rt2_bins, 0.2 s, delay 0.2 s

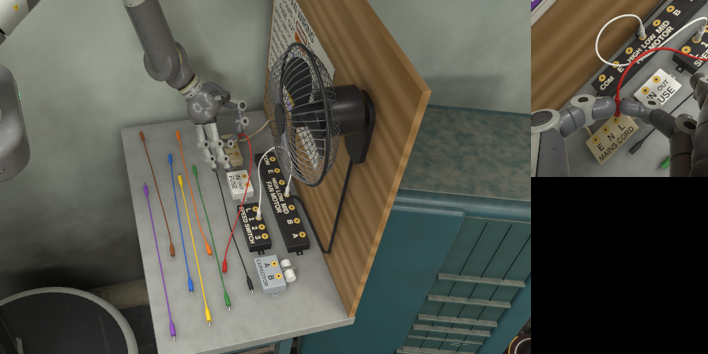R 656 107 132, 57 -35 -75, -75 -59 -29, 3, tips 0 -16 158, 30 95 176, 0 10 161, -30 95 176. Base. Camera 222 -960 1211, 30 61 -73, 93 -37 7

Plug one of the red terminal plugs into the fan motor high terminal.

0 154 99 127 107 135 139 255 128 128 128 128 128 128 128 128 128 128 128 128 128 128 128
